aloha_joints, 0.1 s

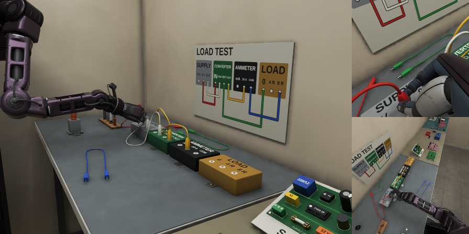R joints -25 5 50 110 27 -32 66, 294 -493 87, 85 2 -53, 0 -100 -4, 1, tips 12 29 104, 14 47 106, 6 38 52, -9 36 47, -18 35 43. Torso joints 790. Base. Camera -749 -1009 337, 92 33 -21, 34 -94 0
[-0.440, 0.084, 0.866, 1.912, 0.463, -0.559, 1.154, 0.01, 0.012, 0.029, 0.104, 0.014, 0.047, 0.106, 0.006, 0.038, 0.052, -0.009, 0.036, 0.047, -0.018, 0.035, 0.043, 0.790, 0.000, 0.000, 0.000]

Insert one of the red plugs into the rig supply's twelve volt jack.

[-0.438, 0.094, 0.867, 1.908, 0.479, -0.584, 1.167, 0.00, 0.016, 0.055, 0.093, 0.018, 0.022, 0.093, 0.006, 0.038, 0.053, -0.009, 0.036, 0.047, -0.018, 0.035, 0.043, 0.790, 0.000, 0.000, 0.000]
